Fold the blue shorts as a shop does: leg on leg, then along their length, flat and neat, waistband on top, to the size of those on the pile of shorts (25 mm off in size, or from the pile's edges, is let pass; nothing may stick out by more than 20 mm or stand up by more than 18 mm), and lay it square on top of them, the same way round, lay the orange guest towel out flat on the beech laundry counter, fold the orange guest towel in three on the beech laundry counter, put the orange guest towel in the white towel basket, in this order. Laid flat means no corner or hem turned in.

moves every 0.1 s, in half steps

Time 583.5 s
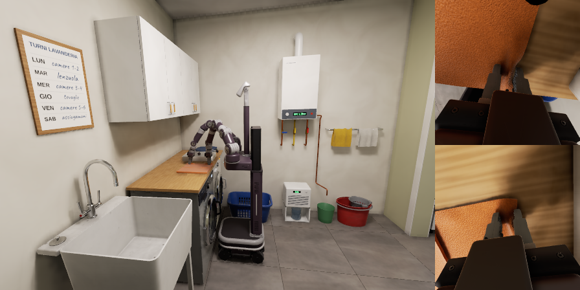C511 R420651760476597504519501598023e480543754 L474651748499600500519500598024e497541709

R503504503501500499496 L501502501501500499494
L503502503
hold
L501502501501500501500
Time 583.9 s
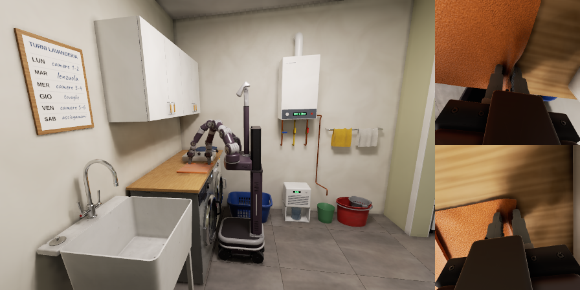C511 R420651760476597504519501598019e480543754 L475651749500600500519500598018e497542709

R503504503503500500494 L501502501501500501495
hold
hold
L501502501
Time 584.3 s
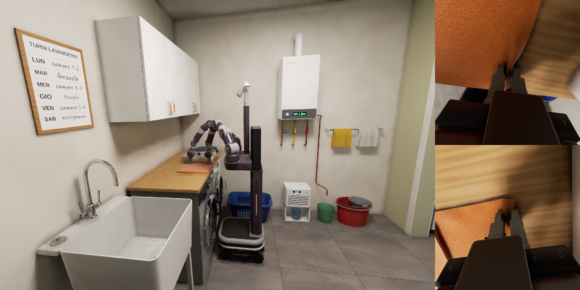C511 R420651760476597504520500598014e480543754 L475651749499600500519500598013e497541709

R504504504500500500495 L501502501500500500496
L502502504
hold
L501502501
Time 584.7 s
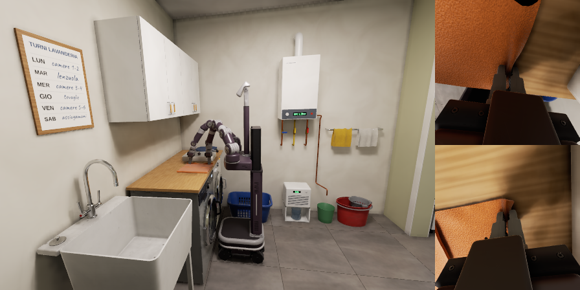C511 R420651760476597504520501598008e481543754 L475651749499600500519501598010e498542710

R503506500 L500502500503498500495
L500502500503498500495
L503502500500500500500
R503504503501500499495
